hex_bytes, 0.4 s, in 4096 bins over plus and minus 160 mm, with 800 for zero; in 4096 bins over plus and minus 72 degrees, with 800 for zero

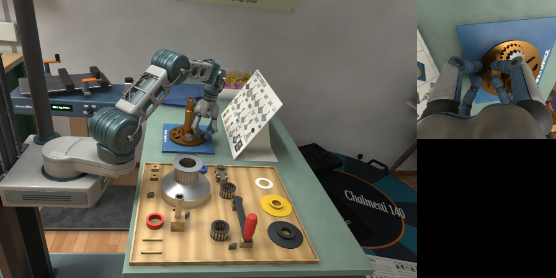R 44 658 1189, -9 100 -2, -71 -5 70, 35, tips 0 -25 157, 26 0 157, 0 29 157, -25 0 157. Base. Camera 1550, 5 50 87, 99 -10 0

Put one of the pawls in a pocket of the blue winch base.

8037F87DB800800800D178008198007E18008008007F37FF820800800800800800
